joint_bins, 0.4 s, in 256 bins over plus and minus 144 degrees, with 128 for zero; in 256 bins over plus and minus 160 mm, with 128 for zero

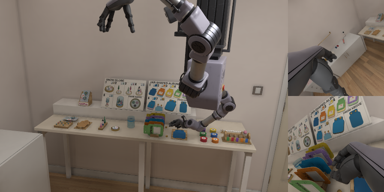R joints -37 29 81 -97 -33 -143, 312 -473 963, 88 12 -45, 14 -99 2, 13, tips 15 33 124, 22 61 125, 5 61 125, -11 40 66, -27 37 60. L joints 25 136 69 -43 93 166, 293 484 1753, 0 0 -100, -100 0 0, 96, tips 15 12 123, 26 -105 124, 5 -106 125, -16 -106 122, -40 -102 103. Torso joints 754. Base. Camera -166 1358 1783, 35 -89 -29, -93 -37 2

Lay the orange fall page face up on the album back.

131 127 124 125 129 130 33 128 128 128 128 128 128 128 128 128 128 128 128 128 128 128 128 128 128 128 128 128 255 128 128 128 128 128 128 128 128 128 128 128 128 128 128 128 128 128 128 128
